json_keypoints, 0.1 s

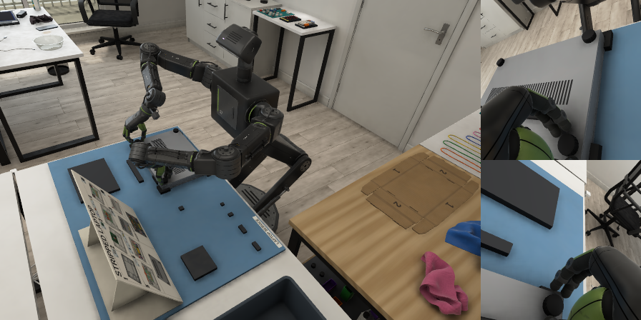R 450 -191 57, 0 -1 -100, 97 -25 0, 29, tips 15 24 125, 24 68 126, 6 68 125, -10 43 56, -22 41 52. L 448 104 58, 0 1 -100, 80 60 1, 30, tips 16 -24 124, 24 -68 126, 7 -69 125, -10 -41 57, -22 -42 51. Base. Camera 782 1019 954, -47 -61 -64, -83 56 7
{"right": {"points": [450.0, -190.0, 177.3, 426.2, -184.7, 57.3, 473.6, -197.0, 57.3], "thumb": [14.9, 24.2, 124.7], "index": [24.3, 68.2, 126.0], "middle": [6.1, 68.0, 125.1], "ring": [-9.9, 42.8, 56.1], "little": [-21.8, 41.3, 51.6]}, "left": {"points": [447.7, 102.8, 177.8, 467.9, 118.9, 58.0, 428.3, 89.0, 57.6], "thumb": [15.9, -23.7, 124.3], "index": [24.2, -67.9, 125.5], "middle": [6.8, -68.7, 125.4], "ring": [-10.1, -41.5, 56.6], "little": [-21.8, -41.6, 51.0]}, "base": [0.0, 0.0, 0.000]}

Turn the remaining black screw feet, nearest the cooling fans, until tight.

{"right": {"points": [447.7, -190.4, 177.3, 420.7, -195.7, 57.1, 476.3, -184.9, 57.5], "thumb": [14.9, 21.2, 123.7], "index": [23.3, 72.2, 125.0], "middle": [6.1, 72.0, 125.0], "ring": [-9.9, 41.0, 61.7], "little": [-20.8, 39.3, 57.6]}, "left": {"points": [447.2, 103.3, 177.8, 461.0, 128.7, 58.0, 434.8, 79.2, 57.6], "thumb": [15.0, -21.1, 124.2], "index": [24.2, -71.9, 125.6], "middle": [6.8, -71.7, 125.4], "ring": [-10.1, -40.5, 63.6], "little": [-21.8, -40.6, 55.0]}, "base": [-0.1, 0.0, 0.000]}
